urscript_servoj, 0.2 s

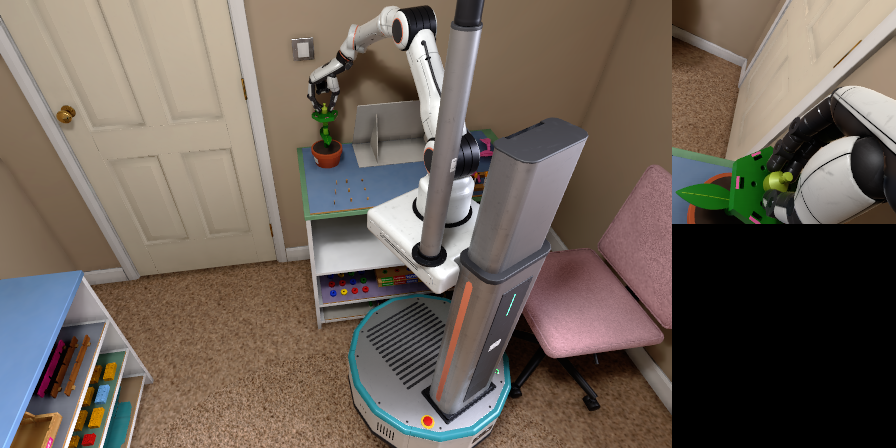R joints 12 39 76 25 61 -96, 762 -20 1017, -1 1 -100, 69 72 0, 17, tips 22 46 176, 33 84 178, 9 85 178, -14 57 86, -30 57 78. Torso joints 576. Base. Camera -574 730 1766, 64 -37 -67, -53 -85 -4
servoj([0.2097, 0.6780, 1.3299, 0.4305, 1.0601, -1.6824])
rq_move(222)
set_thumb([0.022, 0.046, 0.176])
set_index([0.033, 0.084, 0.178])
set_middle([0.009, 0.085, 0.178])
set_ring([-0.014, 0.057, 0.086])
set_little([-0.030, 0.057, 0.078])
set_torso([0.576])
set_base([0.000, 0.000, 0.0000])

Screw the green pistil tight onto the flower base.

servoj([0.1757, 0.5800, 1.4882, 0.4684, 0.7789, -1.3412])
rq_move(251)
set_thumb([0.023, 0.063, 0.171])
set_index([0.032, 0.077, 0.175])
set_middle([0.008, 0.075, 0.174])
set_ring([-0.015, 0.058, 0.082])
set_little([-0.030, 0.058, 0.075])
